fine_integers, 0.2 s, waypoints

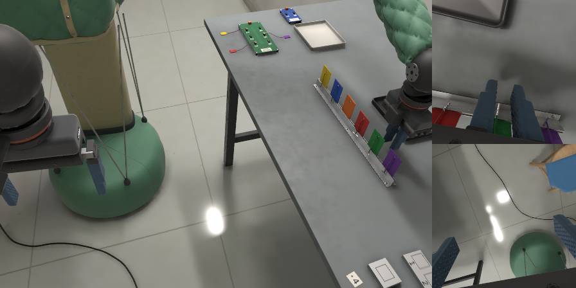R 873 132 258, 0 0 -100, 0 -100 0, 110. L 683 824 41, 0 0 -100, 99 11 0, 17. Camera 1208 295 695, -66 12 -74, 17 99 2
87267,13240,25831,31392,-12,-29,11000,68289,82352,4099,20901,23441,28,1742

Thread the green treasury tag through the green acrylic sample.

87272,13236,25824,31403,-11,-14,11000,68273,82368,4269,20900,23439,22,1938
